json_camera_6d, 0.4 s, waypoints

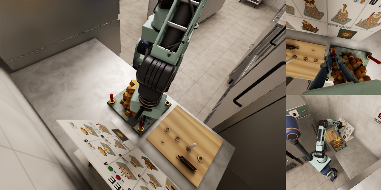R -2 108 531, -11 55 82, -95 -30 7, 13. Base. Camera 608, 11 -55 -82
{"arm": {"position": [-0.002, 0.108, 0.531], "rotation": [-0.286, 0.777, -0.561, -0.952, -0.299, 0.070], "gripper": 0.013}, "base": [0.000, 0.000, 0.000]}

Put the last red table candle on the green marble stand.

{"arm": {"position": [0.000, 0.111, 0.537], "rotation": [-0.278, 0.779, -0.563, -0.956, -0.282, 0.081], "gripper": 0.011}, "base": [0.000, 0.000, 0.000]}
